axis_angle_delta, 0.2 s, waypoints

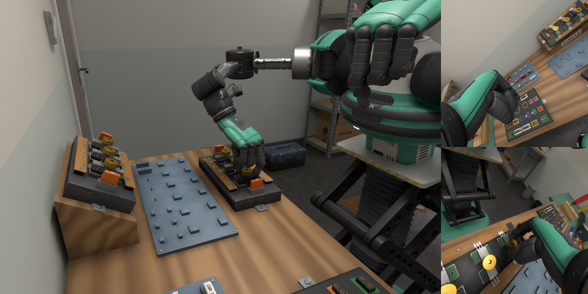R 430 -62 69, 0 -1 -100, -52 85 -1, 21, tips 15 29 125, 24 65 126, 6 65 126, -10 40 66, -21 39 59. L 431 244 306, 0 0 -100, -100 1 0, 0, tips 21 -44 81, 17 -48 125, 6 -43 74, -10 -40 66, -22 -38 60. Base. Camera 736 500 387, -36 -85 -38, -92 39 0

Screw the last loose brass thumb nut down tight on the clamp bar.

right position: 0.1 -0.2 -0.1; rotation: -0.31 -0.23 -0.92 0.3; gripper: 0.3; thumb: 0.2 2.5 -1.1; index: -0.2 -1.3 -0.5; middle: -0.1 -1.2 -0.7; ring: 0.0 0.0 -0.3; little: 0.0 0.0 -0.3
left position: 0.0 -0.1 0.0; thumb: 0.0 0.0 0.0; index: 0.0 0.0 0.0; middle: 0.0 0.0 0.0; ring: 0.0 0.0 0.0; little: 0.0 0.0 0.0
base: 0.0 0.0 0.0
